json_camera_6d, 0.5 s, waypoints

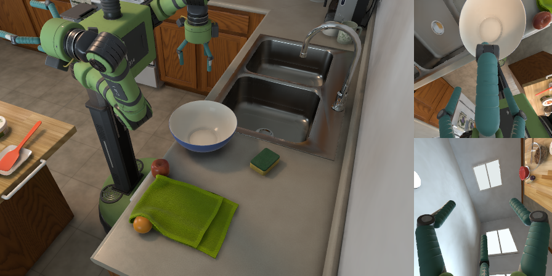R -407 -245 713, -90 -32 31, 12 50 86, 102. L -27 -252 1077, 1 71 70, -40 64 -65, 102. Camera 873, -1 -71 -70
{"right": {"position": [-0.407, -0.245, 0.713], "rotation": [0.427, -0.807, 0.409, 0.116, 0.497, 0.860], "gripper": 0.102}, "left": {"position": [-0.027, -0.252, 1.077], "rotation": [0.916, 0.277, -0.291, -0.402, 0.642, -0.653], "gripper": 0.102}}

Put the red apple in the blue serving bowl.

{"right": {"position": [-0.242, -0.280, 0.835], "rotation": [0.469, 0.303, 0.830, -0.799, 0.547, 0.251], "gripper": 0.102}, "left": {"position": [-0.026, -0.251, 1.078], "rotation": [0.916, 0.278, -0.290, -0.402, 0.643, -0.652], "gripper": 0.102}}
